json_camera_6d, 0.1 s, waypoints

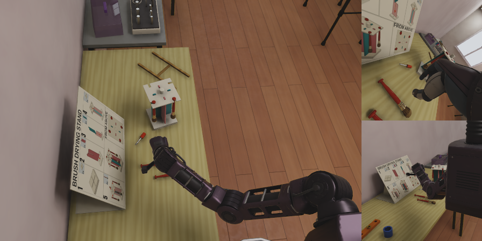R -94 118 1247, -1 37 93, -33 -88 34, 16, tips 13 19 104, 13 59 105, 5 37 62, -8 34 55, -18 32 50. Base. Camera 1240, 5 -53 -84
{"arm": {"position": [-0.094, 0.118, 1.247], "rotation": [-0.943, 0.306, -0.132, -0.333, -0.878, 0.345], "gripper": 0.016, "thumb": [0.013, 0.019, 0.104], "index": [0.013, 0.059, 0.105], "middle": [0.005, 0.037, 0.062], "ring": [-0.008, 0.034, 0.055], "little": [-0.018, 0.032, 0.050]}, "base": [0.000, 0.000, 0.000]}

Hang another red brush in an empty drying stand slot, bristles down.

{"arm": {"position": [-0.095, 0.129, 1.262], "rotation": [-0.964, 0.234, -0.128, -0.266, -0.870, 0.416], "gripper": 0.016, "thumb": [0.013, 0.019, 0.104], "index": [0.013, 0.059, 0.105], "middle": [0.005, 0.037, 0.062], "ring": [-0.008, 0.034, 0.055], "little": [-0.018, 0.032, 0.050]}, "base": [0.000, 0.000, 0.000]}
